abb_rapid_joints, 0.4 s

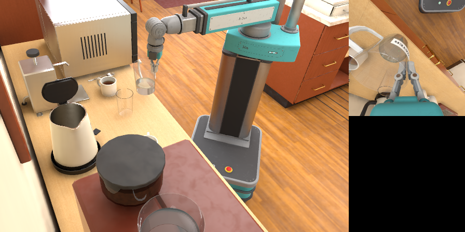R joints 47 8 50 0 -90 -49, 416 -396 152, 0 0 -100, -4 100 0, 3. Torso joints 747. Camera 1533 -55 908, -74 -15 -66, -26 96 6
MoveAbsJ [47.3,7.9,50.0,0.0,-89.7,-49.4], vmax, fine, tool0;
g_MoveTo 2.5;
Set_torso [747.5];

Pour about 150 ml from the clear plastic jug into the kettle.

MoveAbsJ [47.3,8.0,50.1,0.0,-89.6,-49.4], vmax, fine, tool0;
g_MoveTo 0.0;
Set_torso [795.6];
